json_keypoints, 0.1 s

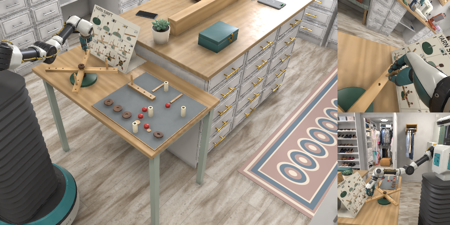R 671 -45 924, 0 1 -100, 70 71 1, 4, tips 15 35 125, 24 52 126, 6 55 126, -10 42 58, -22 41 53. Base. Camera -706 -1302 2088, 65 32 -69, 46 -89 2
{"arm": {"points": [670.6, -46.2, 1044.2, 662.6, -53.8, 924.1, 679.5, -36.7, 924.3], "thumb": [15.0, 34.6, 124.8], "index": [24.3, 52.1, 125.8], "middle": [6.0, 55.4, 125.5], "ring": [-10.0, 42.0, 58.1], "little": [-21.9, 41.2, 53.1]}, "base": [0.0, 0.0, 0.000]}

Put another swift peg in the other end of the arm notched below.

{"arm": {"points": [670.4, -46.0, 1036.1, 663.7, -52.2, 916.1, 677.8, -38.0, 916.2], "thumb": [16.0, 42.3, 122.2], "index": [23.0, 48.5, 124.5], "middle": [6.4, 51.2, 123.3], "ring": [-10.0, 42.1, 57.8], "little": [-21.5, 40.8, 53.1]}, "base": [-0.1, 0.2, 0.000]}
